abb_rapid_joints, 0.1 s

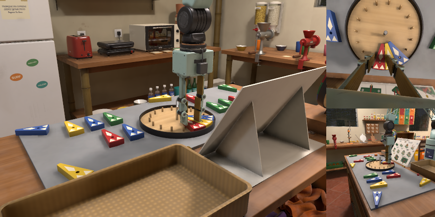R joints 2 47 119 0 14 1, 693 -27 67, 0 0 -100, -6 -100 0, 50. Torso joints 249. Base. Camera 6 592 431, 76 -55 -34, -59 -81 -1
MoveAbsJ [2.3,46.7,119.1,-0.1,14.0,1.2], vmax, fine, tool0;
g_MoveTo 50.0;
Set_torso [249.3];
Set_base [0.0,0.0,0.0];

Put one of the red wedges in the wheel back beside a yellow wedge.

MoveAbsJ [2.3,46.6,119.1,-0.1,14.1,1.2], vmax, fine, tool0;
g_MoveTo 61.7;
Set_base [-0.1,0.0,0.0];
